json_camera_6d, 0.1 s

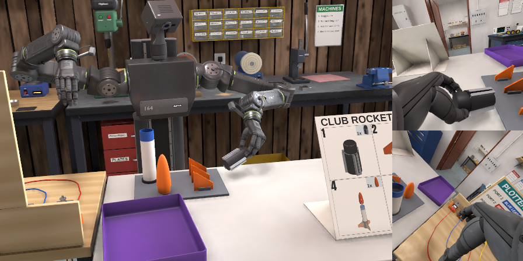R -371 -97 1212, 3 96 29, 22 28 -93, 81, tips 13 -10 103, 18 89 104, 3 90 105, -11 90 102, -24 88 86. L 162 72 1325, -41 91 -5, -47 -16 87, 31, tips 11 -16 104, 20 -60 105, 5 -60 105, -8 -35 48, -18 -35 43. Base. Camera 533, -3 -96 -29
{"right": {"position": [-0.371, -0.097, 1.212], "rotation": [0.975, -0.094, 0.203, 0.222, 0.278, -0.935], "gripper": 0.081, "thumb": [0.013, -0.010, 0.103], "index": [0.018, 0.089, 0.104], "middle": [0.003, 0.090, 0.105], "ring": [-0.011, 0.090, 0.102], "little": [-0.024, 0.088, 0.086]}, "left": {"position": [0.162, 0.072, 1.325], "rotation": [-0.784, -0.378, -0.491, -0.469, -0.158, 0.869], "gripper": 0.031, "thumb": [0.011, -0.016, 0.104], "index": [0.020, -0.060, 0.105], "middle": [0.005, -0.060, 0.105], "ring": [-0.008, -0.035, 0.048], "little": [-0.018, -0.035, 0.043]}, "base": [0.000, 0.000, 0.000]}

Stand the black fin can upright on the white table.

{"right": {"position": [-0.371, -0.097, 1.212], "rotation": [0.975, -0.095, 0.203, 0.222, 0.278, -0.935], "gripper": 0.081, "thumb": [0.013, -0.010, 0.103], "index": [0.018, 0.089, 0.104], "middle": [0.003, 0.089, 0.105], "ring": [-0.011, 0.090, 0.102], "little": [-0.024, 0.088, 0.086]}, "left": {"position": [0.165, 0.060, 1.315], "rotation": [-0.892, -0.226, -0.391, -0.373, -0.117, 0.920], "gripper": 0.016, "thumb": [0.016, -0.046, 0.095], "index": [0.018, -0.046, 0.101], "middle": [0.004, -0.046, 0.100], "ring": [-0.008, -0.035, 0.047], "little": [-0.018, -0.034, 0.044]}, "base": [0.000, 0.000, 0.000]}
